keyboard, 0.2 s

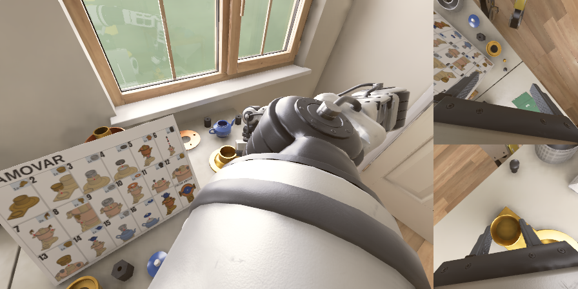R 122 479 354, 0 88 -48, -100 0 0, 56. L -361 206 -31, 0 100 0, -41 0 -91, 110. Base. Head -66 43. Camera 526, 0 69 73, 100 0 0

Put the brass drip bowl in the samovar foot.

R> a2 f3 s1 x10
